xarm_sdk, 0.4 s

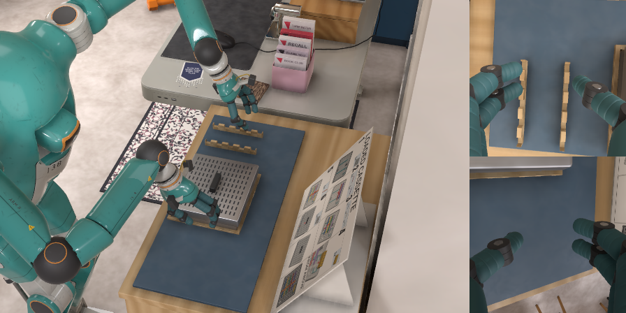R 525 -43 859, 37 17 -91, 92 1 38, 49, tips 0 -33 145, 12 33 147, -12 33 146. L 514 356 857, 43 10 -89, 6 -99 -8, 50, tips 0 34 145, 12 -33 147, -12 -33 146. Base. Camera 968 -1088 2110, -24 69 -68, 95 32 0
right.set_servo_cartesian([525.5, -43.2, 858.5, 157.4, -8.7, 94.3])
right.set_gripper_position(330)
right.move_thumb(0.0, -33.4, 145.0)
right.move_index(11.5, 32.7, 146.7)
right.move_middle(-11.5, 32.6, 146.4)
left.set_servo_cartesian([513.9, 356.3, 857.1, -174.7, -26.0, 1.0])
left.set_gripper_position(334)
left.move_thumb(0.0, 33.6, 145.3)
left.move_index(11.5, -32.8, 146.6)
left.move_middle(-11.5, -33.3, 146.4)
base.move(0.0, 0.0, 0.0)

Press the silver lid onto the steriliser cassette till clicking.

right.set_servo_cartesian([532.6, -81.8, 860.0, 153.3, -7.2, 94.2])
right.set_gripper_position(333)
right.move_thumb(0.0, -33.5, 144.8)
right.move_index(11.5, 32.4, 146.6)
right.move_middle(-11.5, 32.8, 146.3)
left.set_servo_cartesian([513.9, 356.4, 856.7, -174.6, -26.0, 1.0])
left.set_gripper_position(335)
left.move_thumb(0.0, 33.3, 145.3)
left.move_index(11.5, -32.6, 146.7)
left.move_middle(-11.5, -33.4, 146.3)
base.move(0.0, 0.1, 0.0)
